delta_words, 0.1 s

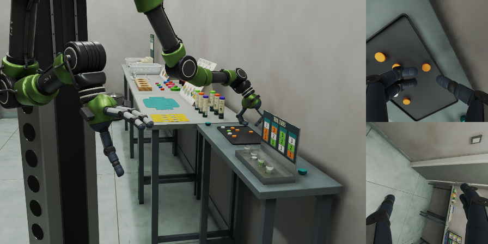R -106 254 732, 65 54 -54, 42 -84 -34, 126, tips 0 -75 146, 12 74 147, -12 74 147. L 333 445 1634, 6 100 -4, 89 -7 -45, 33, tips 0 25 130, 12 -24 131, -12 -25 130. Base. Camera 484, 1 26 97, 100 -3 0

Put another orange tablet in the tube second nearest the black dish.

R right 0i500500500m500500500 L right 1 down 5 away 4 tipaway 0 open 1t500499500i500500500m500500500 B500500500
